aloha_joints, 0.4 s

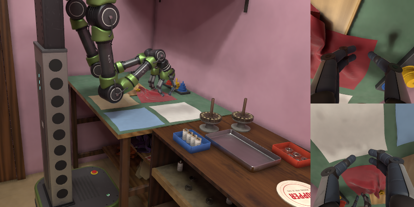R joints -13 2 122 -15 -86 -161, 500 -156 888, 0 0 -100, -98 18 0, 30, tips 0 -24 145, 12 23 146, -12 23 147. L joints -14 14 97 -22 -76 -148, 595 137 832, 0 1 -100, 94 34 0, 27, tips 0 22 145, 12 -23 146, -12 -21 147. Torso joints 586. Base. Camera -405 -1582 1445, 47 81 -35, 87 -48 6
[-0.240, 0.237, 1.692, -0.378, -1.331, -2.584, 0.22, 0.000, 0.022, 0.145, 0.012, -0.023, 0.146, -0.012, -0.021, 0.147, -0.222, 0.034, 2.124, -0.260, -1.498, -2.809, 0.24, 0.000, -0.024, 0.145, 0.012, 0.023, 0.146, -0.012, 0.023, 0.147, 0.586, 0.000, 0.000, 0.000]

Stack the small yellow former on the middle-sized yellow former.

[-0.239, 0.234, 1.665, -0.380, -1.304, -2.573, 0.15, 0.000, 0.019, 0.145, 0.012, -0.019, 0.146, -0.012, -0.018, 0.147, -0.222, 0.033, 2.124, -0.260, -1.498, -2.809, 0.23, 0.000, -0.024, 0.145, 0.012, 0.023, 0.146, -0.012, 0.023, 0.147, 0.586, 0.000, 0.000, 0.000]
